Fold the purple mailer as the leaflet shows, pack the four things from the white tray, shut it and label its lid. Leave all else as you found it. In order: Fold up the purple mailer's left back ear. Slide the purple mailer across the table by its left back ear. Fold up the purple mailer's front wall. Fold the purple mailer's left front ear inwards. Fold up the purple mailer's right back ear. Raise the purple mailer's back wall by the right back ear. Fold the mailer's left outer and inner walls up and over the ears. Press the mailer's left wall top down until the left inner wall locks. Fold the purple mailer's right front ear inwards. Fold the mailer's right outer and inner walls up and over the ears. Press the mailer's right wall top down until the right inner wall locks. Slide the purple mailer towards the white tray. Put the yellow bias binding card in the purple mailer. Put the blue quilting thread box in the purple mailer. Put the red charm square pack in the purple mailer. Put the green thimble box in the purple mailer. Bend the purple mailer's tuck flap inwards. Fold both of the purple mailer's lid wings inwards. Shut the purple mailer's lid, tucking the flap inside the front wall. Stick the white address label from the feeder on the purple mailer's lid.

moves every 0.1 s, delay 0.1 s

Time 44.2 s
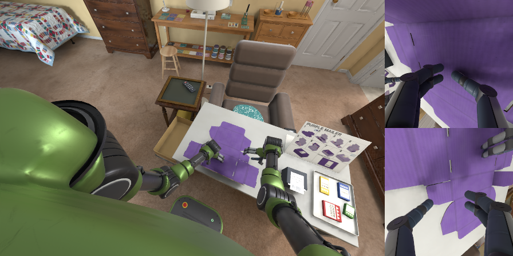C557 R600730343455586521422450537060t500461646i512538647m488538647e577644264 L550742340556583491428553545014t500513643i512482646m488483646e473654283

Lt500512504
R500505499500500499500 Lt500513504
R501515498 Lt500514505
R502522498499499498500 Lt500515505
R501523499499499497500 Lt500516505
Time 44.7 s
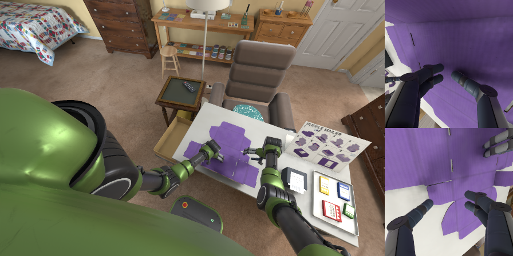C557 R600732343455587521422450537060t500461646i512538647m488538647e577643264 L550742340556583490428554545014t500513643i512482646m488483646e473654283

R498519501499500497500 Lt500517505
R494513503 Lt500518505
R491508504 Lt500520506
R489504504 Lt500521506
R490501504499500498500 Lt500521506
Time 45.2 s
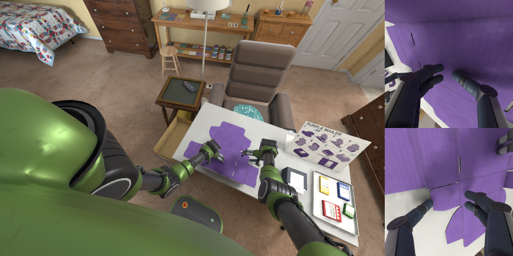C557 R599739343457588520420453538060t500461646i512538647m488538647e578640269 L550742340556583490428554545015t500514644i512482646m488483646e473654283

R492498503498500496500 Lt500522505
R492495503497500494500 Lt500522505
R492492503496500492500 Lt500523505
R492489503495500490500t500504500 Lt500524505
R491488504495500489500t500506499 Lt500525505
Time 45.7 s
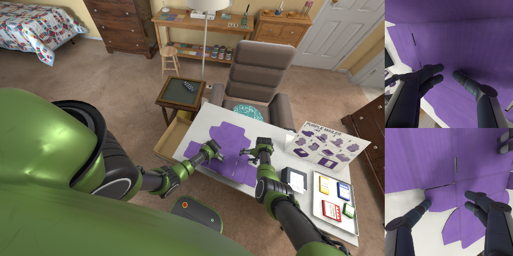C557 R597738345463591518417459539064t500457646i512538647m488538647e575641270 L550742340556583490428554545016t500515644i512482646m488483646e473654283

R489488504495500489500t500507499
R488488505495500489500t500508499 L498507498t500526505
R487487506495500490500 Lt500527505
R486486506495500491500t500509499
R485485506496500493500t500510499 Lt500527505
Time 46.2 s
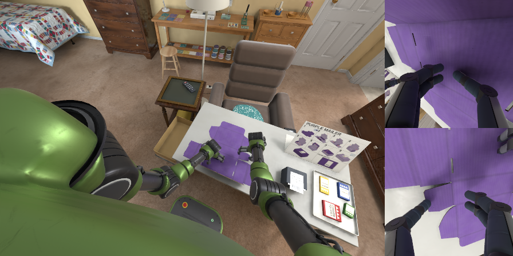C557 R594733346478597511412476541064t500457645i512538647m488538647e570641271 L550741340556583490428554545017t500516645i512482646m488483646e473654283

R486485506t500511499 Lt500528504
R493486502500500500500
R505488497502500504500t500510500 Lt500528504
R518496491505500510500 Lt500529504
R530509486508500518500t500499501
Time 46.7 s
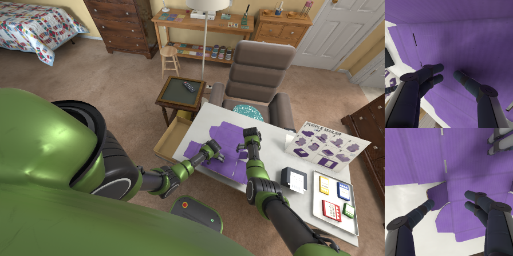C557 R591728348484598508411482542057t500464645i512538647m488538647e567642270 L550741340556582490429554545018t500517645i512482646m488483646e473654283

R531521485510500523500t500494501 Lt500530504
R525529487512500525500t500493501
R512526494511500522500 Lt500530504
R498518501508500516500t500498500 Lt500530504
R488506507506500510500 Lt500531504
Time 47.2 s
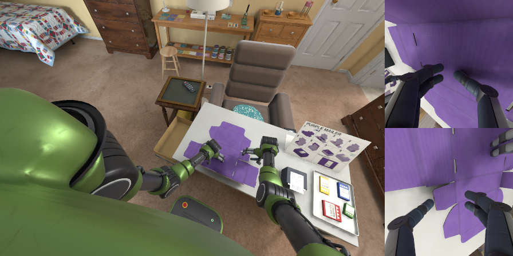C557 R600735343456588520420452537059t500462646i512538647m488538647e577642267 L550741340556582490429554545018t500518645i512482646m488483646e473654284

R483496508504500507500
R481488509502500503500
R481483509499500498500
R480482509497500493500 Lt500532503
R479482510496500491500
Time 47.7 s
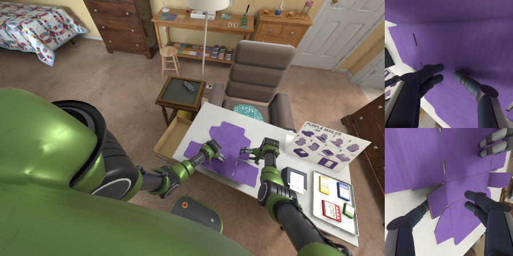C557 R594734346449582524425443535060t500461646i512538647m488538647e577642267 L550741340556582490429554545018t500518645i512482646m488483646e473654284

R477485511496500492500
R475487512496500493500
R474490512497500495500 Lt500532504
R474493512
R475498512
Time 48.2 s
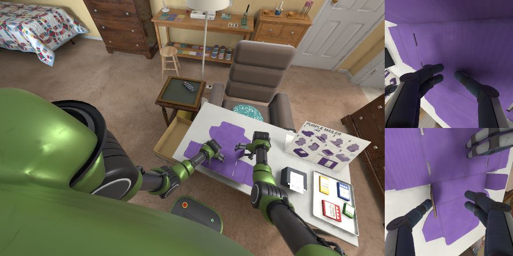C557 R586728350457588520420453537061t500460646i512538647m488538647e571643268 L550741340556582490429554545019t500519645i512482646m488483646e473654284

R475502512t500501499
R476506511
R478508511501500501500
R480511509501500502500t500502500
R483513508501500503500 Lt500531504
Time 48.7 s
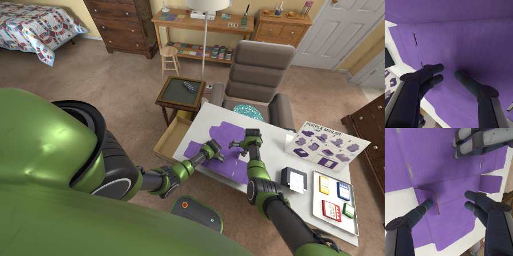C557 R576729355459589519419454537061t500460645i512538647m488538647e568642271 L550741340556582490429554545019t500519645i512482646m488483646e473654284

R486514506501500503500
R489513505502500503500
R492512503
R494510503
R496507502
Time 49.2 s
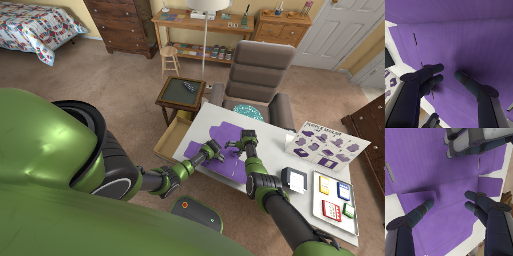C557 R571733357455587521421451537059t500462645i512538647m488538647e567639276 L551741340556582490429554545019t500519645i512482646m488483646e473654284

hold
hold
Rt500500501
Rt500499501
hold
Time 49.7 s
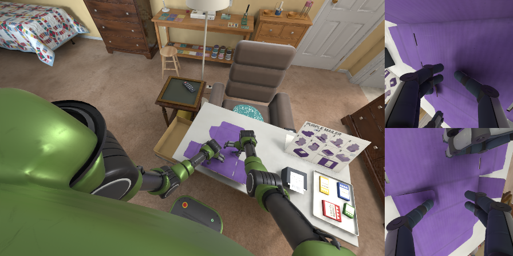C557 R570735357455587521421450536059t500462645i512538647m488538647e567638277 L551741340556582490429554545019t500519645i512482646m488483646e473654284

hold
R504494498499500498500t500505500i500495500m500495500
R509488496497500495500
R514484493496500492500t500505500i500495500m500495500
R518485491495500490500t500506500i500495500m500495500
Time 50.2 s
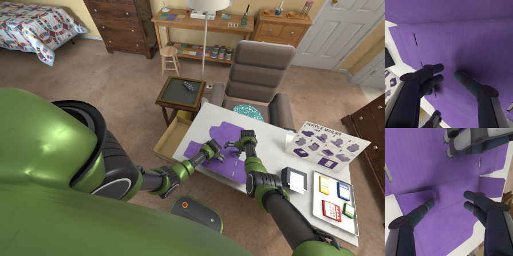C557 R571734357457588521420452537053t500465646i512535647m488535647e567639276 L551741340556582490429554545019t500519645i512482646m488483646e473654284

R522488490495500489500t500506500i500495500m500495500
R524491489495500489500t500506500i500494500m500494500
R525496488494500489500t500506500i500494500m500494500
R525499488494500489500t500506500i500494500m500494500
R526505486495500489500t500506500i500494500m500494500
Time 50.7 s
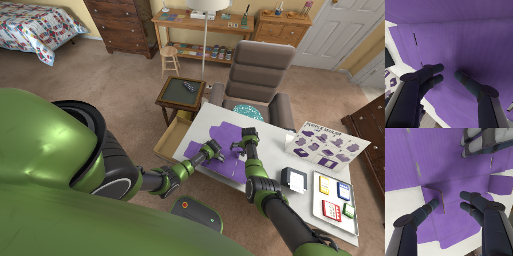C557 R580729353470594514414467540038t500473646i512528647m488528647e567641272 L551741340556582490429554545019t500519645i512482646m488483646e473654284

R526509485496500490500t500506500i500494500m500494500
R519509488t500506500i500494500m500494500
Rt500506500i500494500m500494500
Rt500506500i500494500m500494500
Rt500506500i500494500m500494500
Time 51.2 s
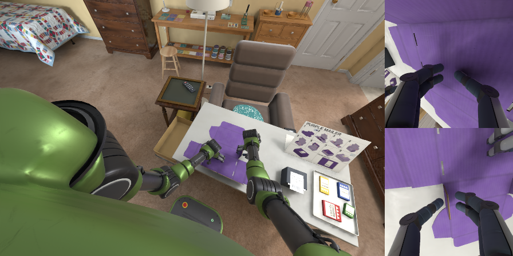C557 R589732348481598510411478541020t500482646i512519647m488519647e567641272 L550741340556582490429554545019t500519645i512482646m488483646e473654284

Rt500506500i500494500m500494500
Rt500506500i500494500m500494500
R500500500t500506500i500494500m500494500
Rt500506499i500494499m500494499
Ri500494499m500494499
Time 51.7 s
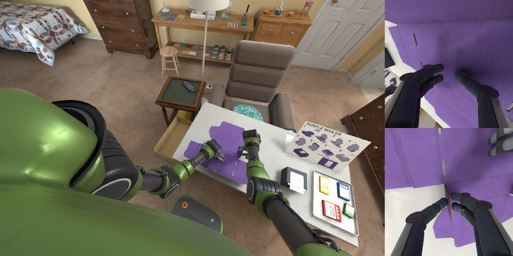C557 R589732348481598509411479541003t500491646i512511647m488511647e568641272 L551741340556582490429554545019t500519645i512482646m488483646e473654284

Rt500504498i500497499m500497499
Rt500510495i500493497m500493497
Rt500515492i500490495m500490495
R499500499501500499500t500521488i500484492m500484492
R497499496504500498500t500523487i500482491m500482491
R495498492508500496500t500523487
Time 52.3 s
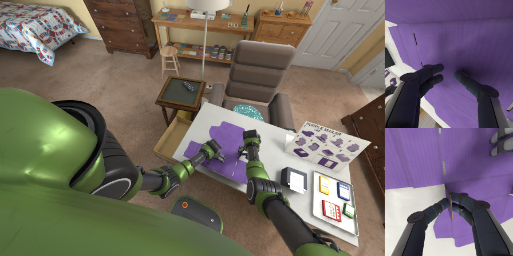C557 R589732347481598510411479541000t500494645i512508646m488508646e567642271 L550741340556582490429554545019t500518645i512482646m488483646e473654283

R494497489511500494500t500522487
R492498486514500493500i500482491m500482491
R491498483516500492500
R490499480517500492500
R490501479515500493500
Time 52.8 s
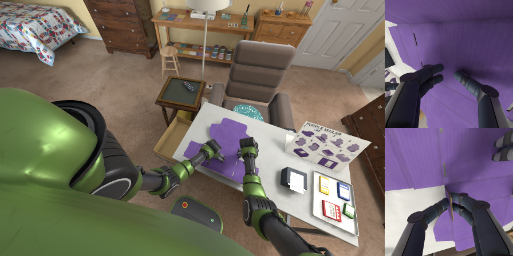C557 R587731343490596527409480537000t500494645i512508647m488508646e563650255 L550741340556582490429554545019t500518645i512482646m488483646e473654283

R490502478512500495500
R490504479
R491507480 Lt500530504
R490510481
R491513481
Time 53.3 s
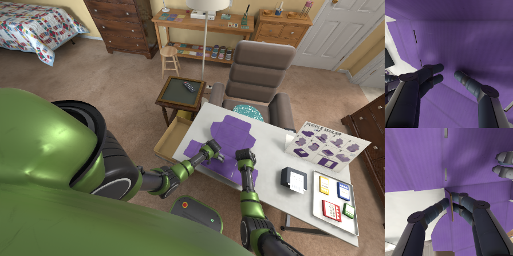C557 R585732337496591540408480535000t500494645i512509647m488508646e560655239 L550741340555583490428554545019t500519645i512482646m488483646e473654284

R491515482t500521488i500480489
R492517483
R493518485
R494519487t500519490i500479488
R495519489
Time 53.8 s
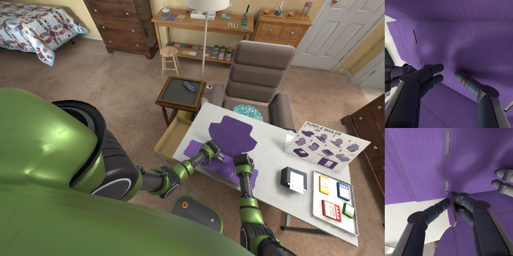C557 R582735332496591541408480535000t500496643i512510647m488509646e559656234 L550741340556583490428554545019t500519645i512482646m488483646e473654284

R496519493494500501500
R498518497486501500500
R498516501484501500500t500517491i500477487m500480490
R499512502487501500500
Rt500515492i500475486m500479490
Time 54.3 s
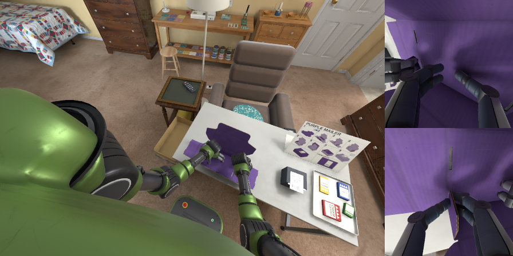C557 R581740330496595531409484537000t500497642i512511648m488509646e559655238 L551741341556582490428554545020t500520645i512482646m488483646e473654284

hold
hold
Lt500528504
R501506502497500500500t500513495i500479489m500483493
R501509503492501500500t500509497i500481490m500485494
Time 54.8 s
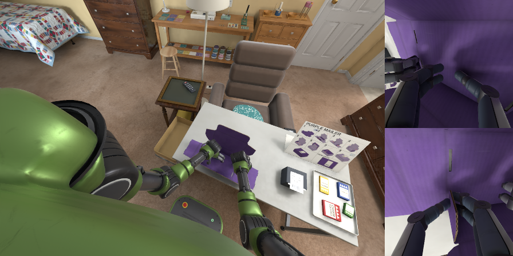C557 R581741330496596528409486538000t500497642i512511648m488509646e559655241 L551741341556582490428554545020t500519645i512482646m488483646e473654284

R501511504487501500500t500506499i500483492m500488496
R501512505485502500500t500505499i500485492m500489496
R501510506486501500500t500505499i500486493m500490497
R500507504490501500500i500487494m500491497
Rt500506498i500489495m500493497
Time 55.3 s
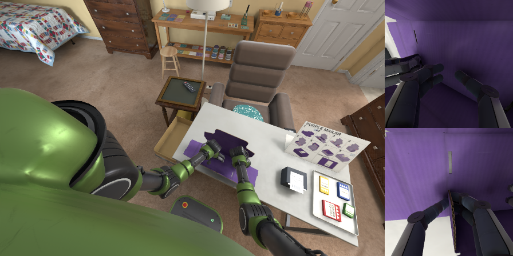C557 R580743330497599513409492541000t500494645i512509646m488508646e560652251 L551741341556582490428554545020t500520646i512482646m488483646e473654284

hold
R501505502t500505498i500490495 Lt500527504
Ri500490496m500494498
hold
Rt500509497i500486494m500490497 L498506500t500537501i500491500m500491500
Rt500515493i500482491m500486494 L498499500t500548497i500483500m500482500
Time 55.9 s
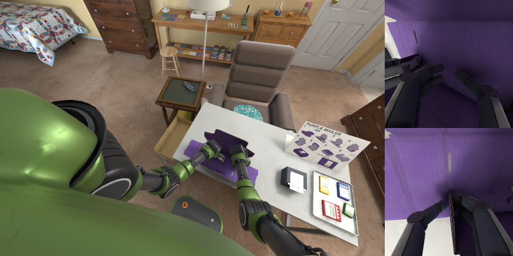C557 R580743330497599510409493542000t500494645i512509646m488508646e560651254 L551741341556582490428554545020t500520646i512482646m488483646e473654284

R500505501503500499500 L498489500t500551496i500481500m500481500
R500505500510500495500m500486494 L496480499i500487500
R499504499516500492500 L496472499
R499504497520500490500t500517491i500485494 L497464499t500521496
R498504495522500489500 L491457504498500501500t500493501
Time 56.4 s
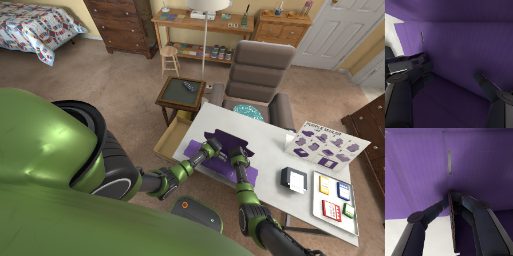C557 R580743329501598518409493541000t500494645i512508645m488508646e559653248 L550735340555583490428553545083t500563644i512463647m488463646e471655281

R498504494523500489500 L475455510495501505500t500475503
R498504495520500491500 L458458517493502508500t500473503
R499504496513500494500 L447463521491502509500t500481501
L440471524491502508500
Rt500519490i500488496 L437479527492502506500
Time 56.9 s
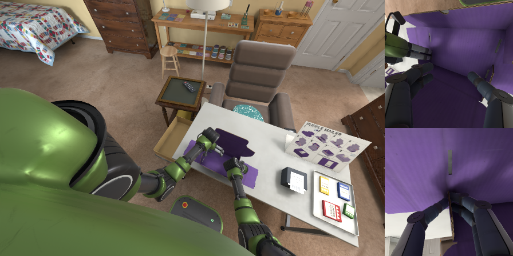C557 R580742329512589543409493540000t500493645i512507644m488508646e557656233 L539718344550585484425551543063t500543645i512462647m488462646e468655281

L436490528493502504500
L435502529495502502500
L436516527496501501500
L438527524498501500500
L442536521499500499500
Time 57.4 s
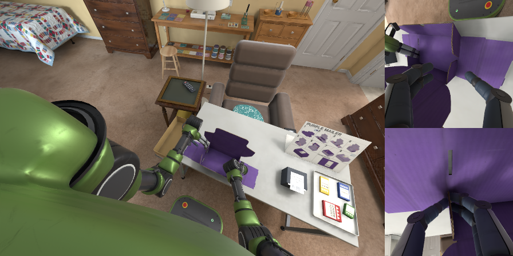C557 R580742329513588545408493540000t500493645i512507644m488508646e557656232 L514715355545586475424552540060t500540645i512462647m488462646e465655284

L445543517501499498500
L456539512
L472526507
hold
hold
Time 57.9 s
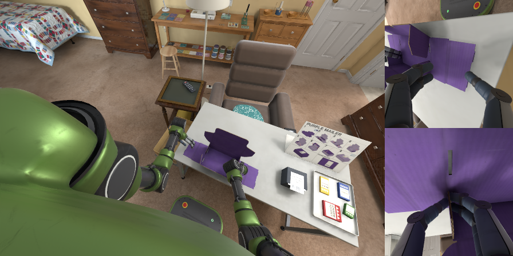C557 R580742329513588545408494540000t500493645i512507644m488508646e557656232 L494729361547584475425554539060t500540645i512462647m488462646e462655286

hold
hold
L502518498503500504500
L503533498504499506500
L505535497504499506500
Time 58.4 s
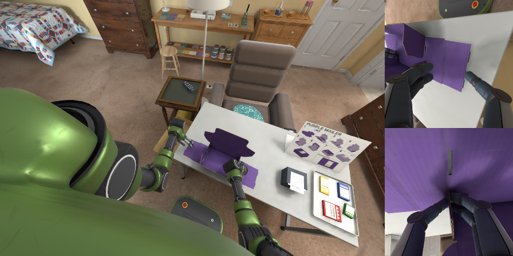C557 R580742329513588545408494540000t500493645i512507644m488508646e557656232 L493731362546585476424552539060t500540645i512462647m488462646e462655287

Rt500519489i500489497m500486493 L505524497
L508513496
L509506494
L511504493
L510502493t500503501
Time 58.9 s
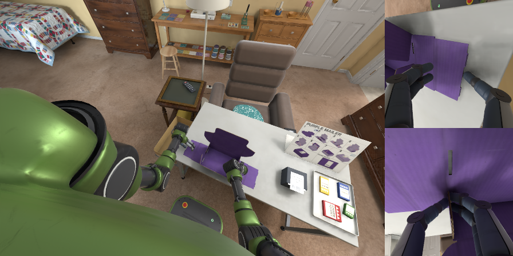C557 R580742329513588545408494540000t500493645i512507644m488508646e557656233 L495740362541589480421546541057t500537645i512462647m488462646e463654288

L508498494500500500500t500504501
L506495495500500501500
L505491495500500501500t500503501
L505488495501500502500
L505485496501500502500t500499500
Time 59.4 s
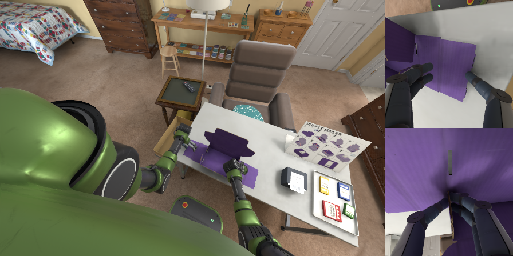C557 R580742329513588545408494540000t500493645i512507644m488508646e557656232 L498739360540590480420545541062t500541646i512462647m488462646e464655286

L507483495501500502500
L510482494502500503500t500496500
L513483493502500504500t500494500
L516484491502500505500t500492500
Rt500520489i500490498 L519486490502500505500t500490500
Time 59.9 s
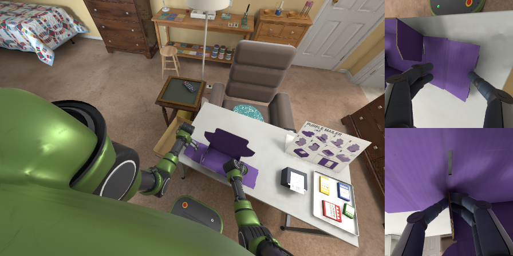C557 R580742329513588545408494540000t500493645i512507644m488507646e557656232 L500733358536592483418540542066t500546646i512462647m488462646e463655282

L519487490503500506500t500498500
L520490490504500507500
L520493489504500507500t500502500
L521496489504500507500
L520498489503500505500
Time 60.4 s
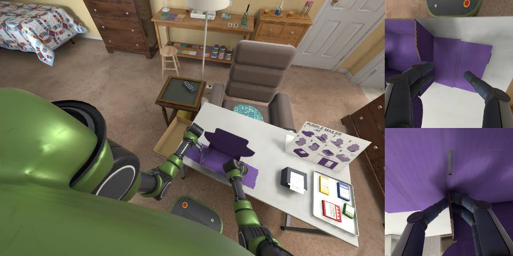C557 R580742329513588545408494540000t500493645i512507644m488507646e557656232 L508728355528595487415531543059t500538646i512462647m488462646e465655281

L519499490
L516500491499500499500
L515500492497500495500
L512501493495500491500
L510501494494500488500
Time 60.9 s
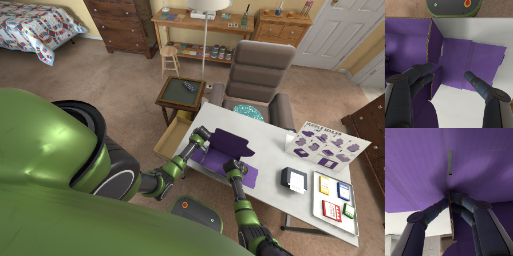C557 R580742329513588545408494540000t500493645i512507644m488507646e557656232 L515728351525596488414528544059t500539646i512462647m488462646e466655281

L508502495493500487500
L506503496494500487500
L504502497495500490500
hold
hold
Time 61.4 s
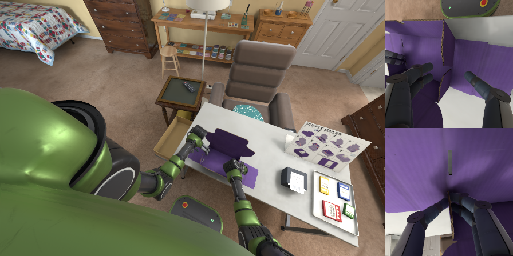C557 R580742329513588545408494540000t500493645i512507644m488507646e557656232 L519729349540589480420545541059t500539646i512462647m488462646e465655281

Ri500491499
hold
hold
L494491503503500505500t500495500i500505500m500505500
L487484506506500511500
L476478510508500515500t500495500i500505500m500505500
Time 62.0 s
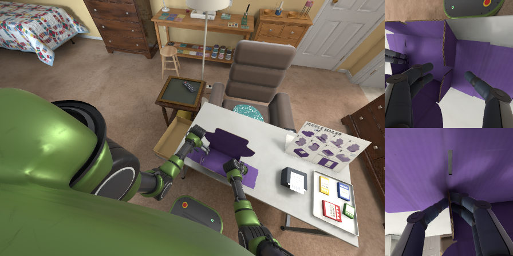C557 R580742329513588545408494540000t500493645i512507645m488507646e557656232 L518728349541589480421546540058t500538646i512463647m488463646e465655281

L465480513508500515500t500495500i500505500m500505500
L453488517t500496499i500503500m500502500
L442498520501500503500t500489498i500508499m500508499
R499505498 L436510522499500499500t500497500i500502500m500502500
L435519522t500501500
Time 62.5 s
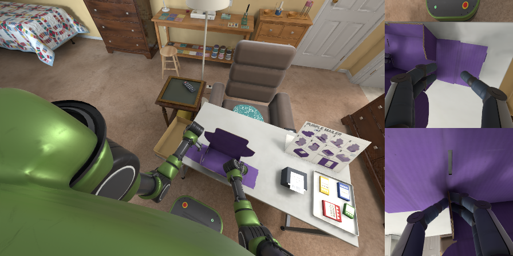C557 R580742329513588545408494540000t500493645i512507645m488507646e557656232 L506722354527595487415530543045t500531645i512469647m488469647e463656279

L439527519499500499500t500504501
L447531516
L461534510
L475533505
L487524501
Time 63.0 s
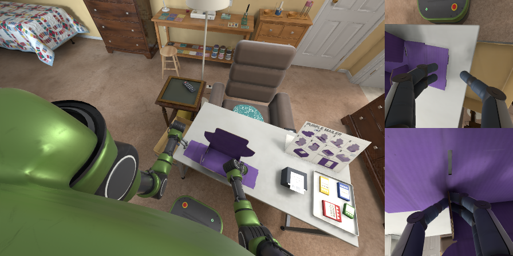C557 R580742329513588545408494540000t500493645i512507645m488507646e557656232 L482731362529594485416533543042t500530646i512471647m488471646e461656281

Ri500492499m500485492 L494513500
hold
hold
hold
hold
hold
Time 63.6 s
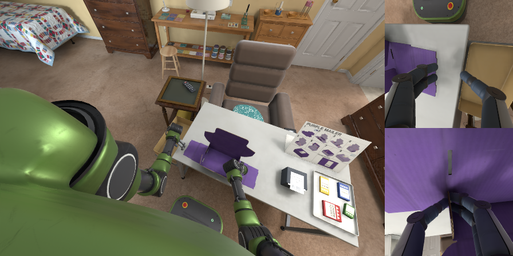C557 R580742329513588545408494540000t500493645i512507645m488507646e557656232 L477739363529595486416532543042t500530646i512471647m488471646e460655282

hold
L501499500
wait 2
L515495499498500495500t500508500i500491500m500492500
L529491498496500490500t500509500m500491500
L540486497494500486500
L542486496493500486500
L534499494495500491500
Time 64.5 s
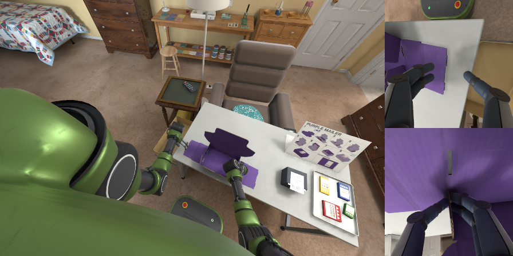C557 R580742329513588545408494540000t500493645i512507645m488507646e557656232 L485736363536592483418540542057t500538646i512464647m488464646e461655284

L524513494498500497500
L514520495
L508518496
L504511497
Rt500521488i500493500 L502506498
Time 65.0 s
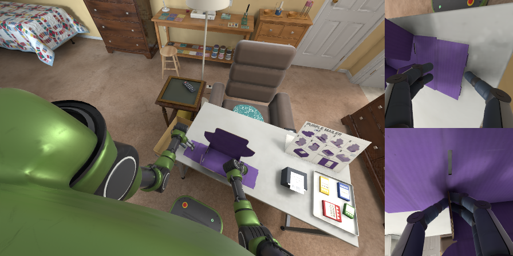C557 R580742329513588545408494540000t500493645i512507645m488507646e557656232 L494740361542588479421547540059t500538645i512463647m488462646e463655287

L502505498500500500500
Lt500503501
Lt500504501
L501504497
L502504497t500505501
